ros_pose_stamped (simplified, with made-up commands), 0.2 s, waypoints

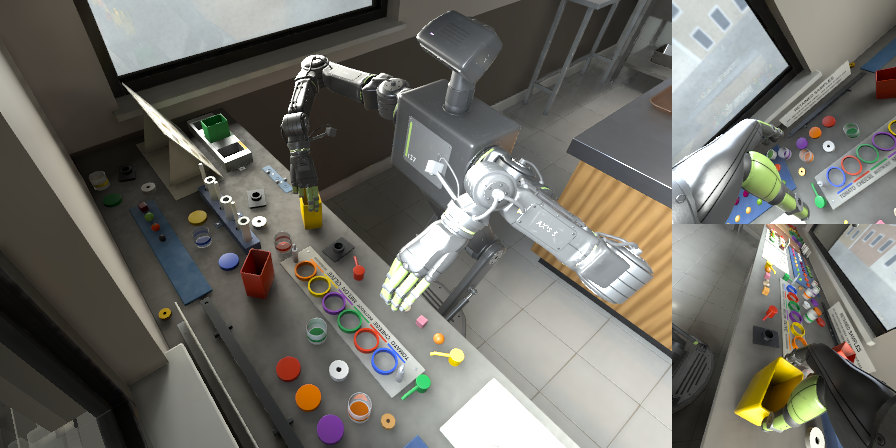R 350 -200 101, 0 0 -100, 32 95 0, 81, tips 15 -1 126, 23 96 127, 6 94 125, -10 40 61, -21 40 55. L 423 328 349, 0 0 -100, -100 1 0, 96, tips 15 12 123, 21 -106 124, 4 -106 125, -13 -107 122, -28 -104 102. Base. Camera 774 619 962, -37 -58 -73, -85 53 1
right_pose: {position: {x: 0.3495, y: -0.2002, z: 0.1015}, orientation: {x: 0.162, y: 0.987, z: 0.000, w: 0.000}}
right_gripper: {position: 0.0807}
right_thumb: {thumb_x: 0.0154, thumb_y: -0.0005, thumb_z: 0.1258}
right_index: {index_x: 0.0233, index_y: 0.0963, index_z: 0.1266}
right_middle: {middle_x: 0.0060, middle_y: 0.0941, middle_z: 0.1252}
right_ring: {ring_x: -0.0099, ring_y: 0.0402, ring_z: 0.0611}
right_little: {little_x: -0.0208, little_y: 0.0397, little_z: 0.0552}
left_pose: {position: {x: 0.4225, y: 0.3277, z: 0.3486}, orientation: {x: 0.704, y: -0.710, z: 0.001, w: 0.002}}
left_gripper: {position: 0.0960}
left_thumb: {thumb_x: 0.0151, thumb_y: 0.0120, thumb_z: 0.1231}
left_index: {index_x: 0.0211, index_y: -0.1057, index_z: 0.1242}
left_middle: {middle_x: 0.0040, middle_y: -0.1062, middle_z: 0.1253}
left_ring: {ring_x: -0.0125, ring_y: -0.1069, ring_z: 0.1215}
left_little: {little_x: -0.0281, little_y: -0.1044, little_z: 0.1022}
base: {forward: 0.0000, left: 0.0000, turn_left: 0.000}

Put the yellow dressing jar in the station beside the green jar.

right_pose: {position: {x: 0.3493, y: -0.2003, z: 0.1075}, orientation: {x: 0.162, y: 0.987, z: 0.000, w: 0.000}}
right_gripper: {position: 0.0659}
right_thumb: {thumb_x: 0.0152, thumb_y: 0.0153, thumb_z: 0.1271}
right_index: {index_x: 0.0227, index_y: 0.0916, index_z: 0.1276}
right_middle: {middle_x: 0.0060, middle_y: 0.0814, middle_z: 0.1242}
right_ring: {ring_x: -0.0100, ring_y: 0.0402, ring_z: 0.0595}
right_little: {little_x: -0.0208, little_y: 0.0397, little_z: 0.0533}
base: {forward: 0.0000, left: 0.0002, turn_left: 0.000}
